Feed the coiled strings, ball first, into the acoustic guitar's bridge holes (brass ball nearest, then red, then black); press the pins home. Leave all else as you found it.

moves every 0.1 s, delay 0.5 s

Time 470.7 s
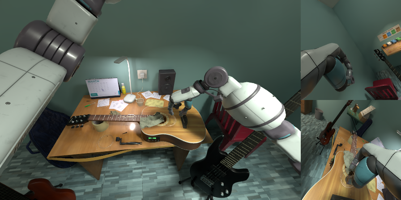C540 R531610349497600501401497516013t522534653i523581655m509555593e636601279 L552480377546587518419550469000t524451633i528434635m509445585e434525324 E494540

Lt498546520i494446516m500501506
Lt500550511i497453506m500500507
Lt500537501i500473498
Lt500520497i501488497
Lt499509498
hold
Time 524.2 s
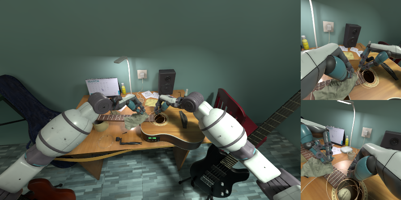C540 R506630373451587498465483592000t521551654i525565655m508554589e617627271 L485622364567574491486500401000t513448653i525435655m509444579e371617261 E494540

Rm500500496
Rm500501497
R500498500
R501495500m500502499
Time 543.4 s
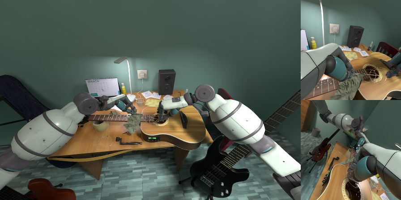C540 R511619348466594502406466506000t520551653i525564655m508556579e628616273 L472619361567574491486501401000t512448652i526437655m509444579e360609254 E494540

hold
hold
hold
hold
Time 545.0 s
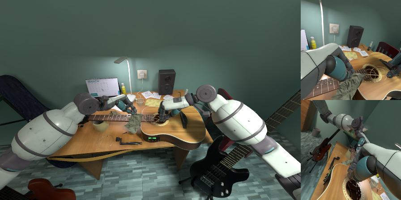C540 R513619347466594502406466507000t520551653i525565655m508556579e629616272 L472619360567574491486501401000t512448652i526438654m509444579e360609254 E494540

R503500499
R506500498
R508500497
R509500497
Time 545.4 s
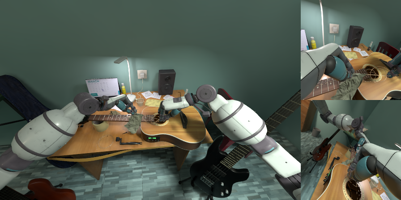C540 R513619347466594502406466507000t520551653i525565655m508556579e629616272 L472619360567574491486501401000t512448652i526438654m509444579e360609254 E494540

R509500498
R507500498
hold
Rt502501500i500501500
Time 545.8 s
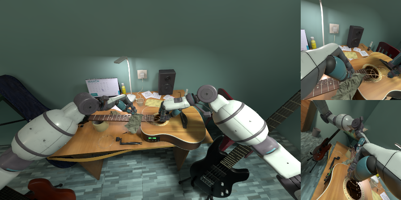C540 R514619347466594502406466506000t520551653i525565655m508556579e629615271 L472619360567574491486501401000t512448652i526438654m509444579e360609254 E494540

Rm500499506
Ri500499500m500498509
Rt502510497i501490497m500499504
Rt502505499i501494499m500501498
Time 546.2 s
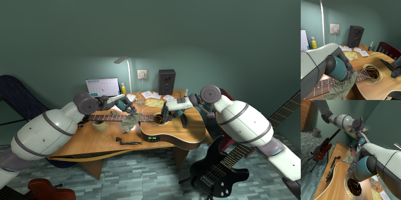C540 R517619346466594502406466506000t519551653i525564655m508556579e632614269 L471619361567574491486501401000t512448652i526437654m509444579e360609254 E494540

Rt502503499i501496499m500500498
Rt501501500i500499500m500500503
Rt501501499i499500500m500499507
Ri500501500m500500507
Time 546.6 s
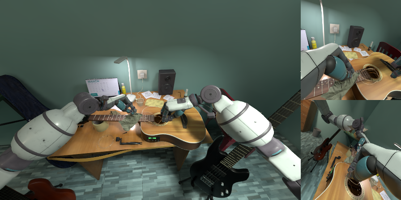C540 R517619346466594502406466506000t520550654i525567656m508554585e632614269 L472619361567574491486501401000t512448652i526437654m509444579e360609254 E494540

Rm500500505
Rt501503499i500499499
Rt501503499
Rt501503499i500501500m500500501
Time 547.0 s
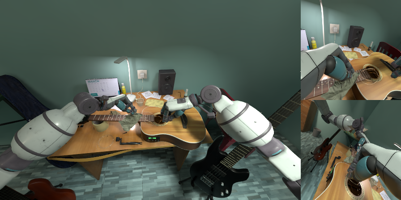C540 R517619346466594502406466506000t520549654i525565655m508554585e632614269 L472619361566574491486501401000t512448652i526437654m509444579e360609254 E494540

hold
hold
hold
hold
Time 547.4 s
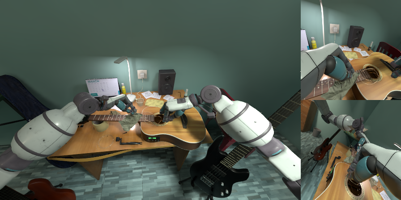C540 R517619346466594502406466506000t520548654i526564655m508554591e632614269 L472619361567574491486501401000t512448652i526437654m509444579e360609254 E494540

Rt501503499
Ri500503501
hold
Ri500502500
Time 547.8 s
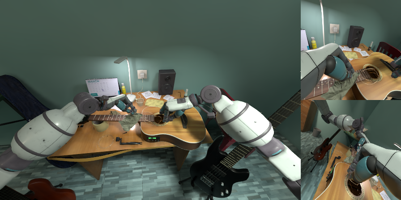C540 R517619346466594502406466506000t520547654i526563655m508554592e632614269 L472619361567574491486501401000t512448652i526437654m509444579e360609254 E494540

Rt501505499i500498499m500500498
Rt501506498i500496498m500500497
Rt501503499i500501500
Rt501503499i500503500m500500499
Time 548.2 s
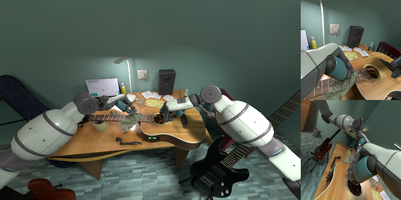C540 R517619346466594502406466506000t520548653i526564655m508554592e632614269 L472619361567574491486501401000t512448652i526437654m509444579e360609254 E494540

Rm500500501
hold
R499499502499503500500t501502499i500504501
R496497507496509502500t501497500i499510502m500500501
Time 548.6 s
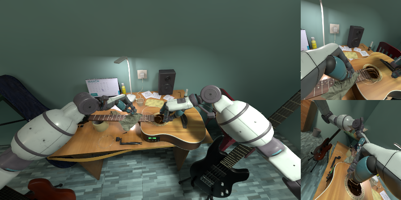C540 R517619346466594502406466506000t520548653i526563655m508554591e632614269 L472619361567574491486501401000t512448652i526437654m509444579e360609254 E494540

R493495512493514503500t501491500i499514501m500500502
R492495514492517503500t501489500i499516501m500500502
R491495513492517503500t500492500i498511499
R492495512492517503500
R492495513492517504500i499501499
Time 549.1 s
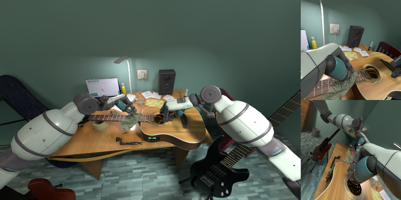C540 R517619346466594502406466508000t520547653i526563655m508554590e632614269 L472619361566574491486501401000t512448652i526437654m509444579e360609254 E494540

R492495513492517504500t500501500
R491495513492517503500i499500500
R491495512493517503500
R492495513493517503500
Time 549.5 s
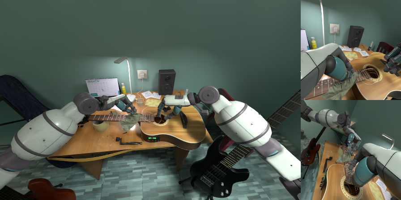C540 R514617351463593499412465531008t521538653i525578656m508554592e630615269 L472619361566574491486501401000t512448652i526437654m509444579e360609254 E494540

R492495512492517503500
R492495513492517503500
R491495512492516503500
R493496510494514503500
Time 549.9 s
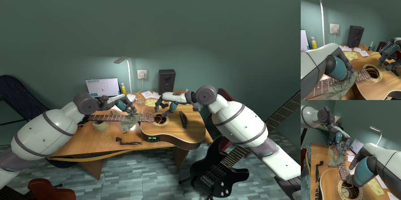C540 R510615357458591497425467557009t521538653i524579655m508554593e628617270 L472619361566574491486501401000t512448652i526437654m509444579e360609254 E494540

R496497506
hold
hold
hold
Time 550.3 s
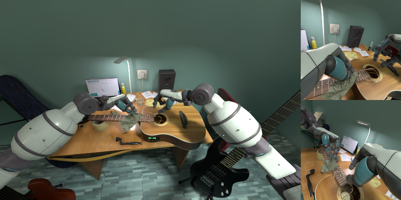C540 R506613362453588497442472577009t521538653i523579655m508554593e624620272 L472619361566574491486501401000t512448652i526437654m509444579e360609254 E494540

R492500497500506496500
R484499495500512492500
R478498493500516491500
R478498494500516491500
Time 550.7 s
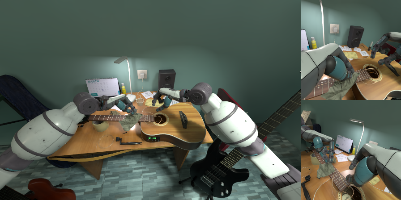C540 R505612364451587498450474583009t521538653i523579655m508554593e620622274 L472619361566574491486501401000t512448652i526437654m509444579e360609254 E494540

R479498494500516491500
R480497495500516490500
R479499495500516490500
R479499495500516490500
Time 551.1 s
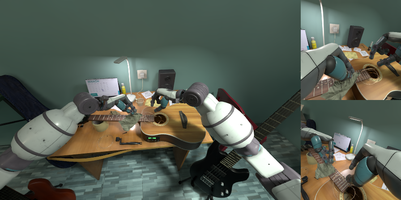C540 R501612363457590503457477588009t521538653i523579655m508554593e617623275 L472619361566574491486501401000t512448652i526437654m509444579e360609254 E494540

R482503495500513492500
R487506497500509494500
R491512498
R494514499
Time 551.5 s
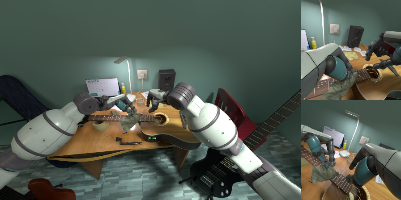C540 R495611361468594510473481594009t521538653i523579655m508554593e605627282 L472619361566574491486501401000t512448652i526437654m509444579e360609254 E494540

R497511500e502502498
hold
hold
hold
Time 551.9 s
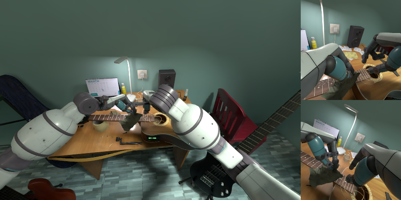C540 R488612360480597515489483598009t521538653i523579655m508554593e592628289 L472619361567574491486501401000t512448652i526437654m509444579e360609254 E494540

R500505500
R500510500
R500513501
R500511501
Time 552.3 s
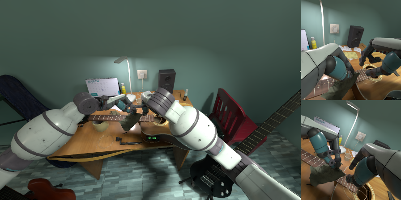C540 R487616360481597515489483598009t521538653i523579655m508554593e591629289 L472619361566574491486501401000t512448652i526437654m509444579e360609254 E494540

R500507500
hold
hold
Rt501501500i501498500
Rt501505500i501495500
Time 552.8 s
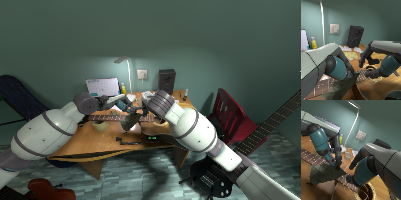C540 R487619360481597515489483598009t521538653i523579655m508554593e592630287 L472619361566574491486501401000t512448652i526437654m509444579e360609254 E494540

hold
Rt500504500i500495500
Rt500504500i500495500
Rt500504500i501495500
Rt500504500i501494500
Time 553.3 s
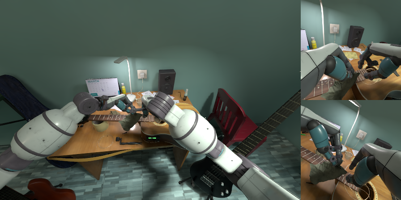C540 R487621360481597515489483598008t521538653i523579655m508554593e592631286 L472619361566574491486501401000t512448652i526437654m509444579e360609254 E494540

Rt500504500i501494500
Rt500504500i501494499
Rt500504500i501493498
Rt500505500
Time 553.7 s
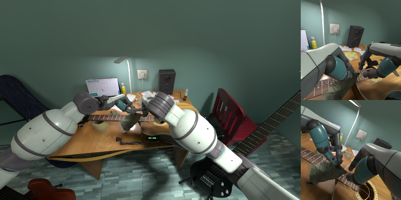C540 R487621360481597515489483598001t522543653i524574655m508554593e592631286 L472619361566574491486501401000t512448652i526437654m509444579e360609254 E494540

Rt499505500
Rt499506499
Rt500504499i499500500
Rt501508497i501494498m500500499
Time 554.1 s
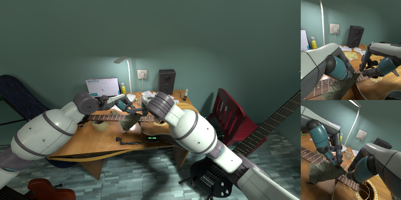C540 R487621360481597515489483598000t522547653i525568656m508554593e592631286 L472619361567574491486501401000t512448652i526437654m509444579e360609254 E494540

Rt501513495i502488496m500499496
Rt502516494i503485494
Rm500500496
Rm500500496
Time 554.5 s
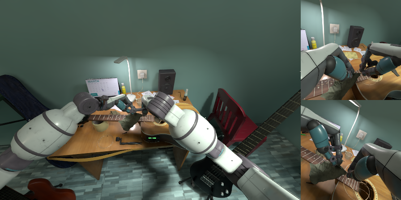C540 R487621360481597515489483598000t521550654i525566655m508554593e592631286 L472619361567574491486501401000t512448652i526437654m509444579e360609254 E494540

Rm500500496
Rm500500496
Rm500500496
R500500500501498500500m500500496
